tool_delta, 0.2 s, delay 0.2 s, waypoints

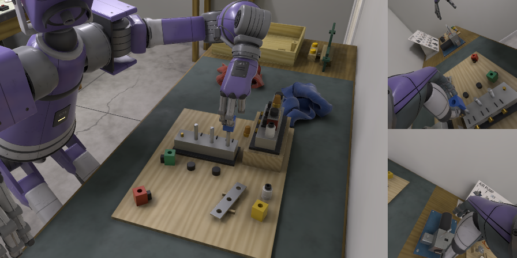R -253 355 296, 0 100 0, 84 0 -55, 96, tips 15 -12 123, 21 106 124, 4 106 125, -13 107 122. L 87 467 702, 0 100 0, 32 0 95, 21, tips 15 -29 124, 23 -65 125, 6 -65 125, -10 -42 56. Base. Camera 603, 0 58 81, 100 0 0

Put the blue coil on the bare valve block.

R500500500 L501500512501500500486t501487497i499507498m500507498r500501500 B500500500
